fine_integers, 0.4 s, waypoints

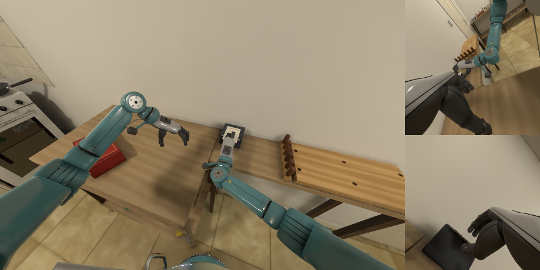R 619 -93 83, 83 -26 -50, 47 -15 87, 28, tips 15 25 124, 21 68 126, 4 68 125. L 509 161 157, 0 0 -100, -20 98 0, 84, tips 15 3 125, 21 -96 126, 4 -96 125. Base. Camera 127 7 582, 72 6 -69, 8 -100 0
61874,-9256,8312,17599,12914,7511,2789,1544,2524,12414,2094,6805,12565,411,6822,12515,50899,16110,15750,-3219,31221,16,8386,1532,271,12474,2086,-9596,12555,394,-9635,12503,0,0,0

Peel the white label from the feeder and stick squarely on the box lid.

62694,-9487,8007,17628,12936,7502,2820,1557,2493,12419,2066,6819,12546,414,6809,12541,50914,16111,15738,-3219,31225,9,8346,1543,260,12478,2081,-9617,12552,398,-9657,12503,6,15,0
